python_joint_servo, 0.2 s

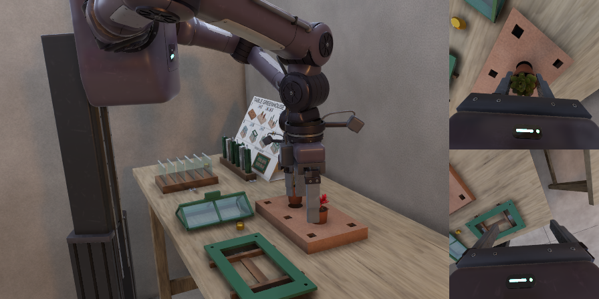R joints 107 64 -124 116 -70 -1 136, 407 -297 1082, 0 0 -100, 4 -100 0, 110. L joints 72 37 -107 91 -62 -15 106, 438 167 928, 0 0 -100, 59 81 0, 49. Torso joints 930. Base. Camera 308 -1023 1391, -6 96 -27, 100 4 -7
right.servo_j([1.872, 1.123, -2.164, 2.018, -1.219, -0.023, 2.381])
right.gripper.move(0.110)
left.servo_j([1.251, 0.639, -1.870, 1.580, -1.074, -0.259, 1.859])
left.gripper.move(0.049)
torso.move(0.930)
base.move(0.000, 0.000, 0.000)

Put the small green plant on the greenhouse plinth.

left.servo_j([1.244, 0.631, -1.871, 1.564, -1.067, -0.259, 1.851])
left.gripper.move(0.046)
